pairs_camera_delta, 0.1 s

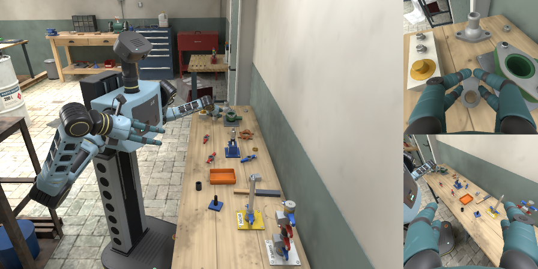R -173 -9 861, 64 13 76, 72 24 -65, 112, tips 19 -66 131, 19 66 131, -19 66 131, -19 -66 131. L 97 -138 1864, 30 24 92, 92 17 -35, 1, tips 19 11 128, 19 -6 126, -19 -19 130, -19 19 130. Base. Camera 800, -1 -89 -46

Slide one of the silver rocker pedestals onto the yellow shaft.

R: position x=+0 y=+0 z=+0 | L: position x=+23 y=-33 z=-50 rotation rx=-0.8 ry=+7.9 rz=+4.1 grip=-1 thumb thumb_x=+0 thumb_y=+0 thumb_z=+0 index index_x=+0 index_y=+0 index_z=+0 middle middle_x=+0 middle_y=+14 middle_z=-5 ring ring_x=+0 ring_y=-14 ring_z=-5 | base forward=+0 left=+0 turn_left=+0.0
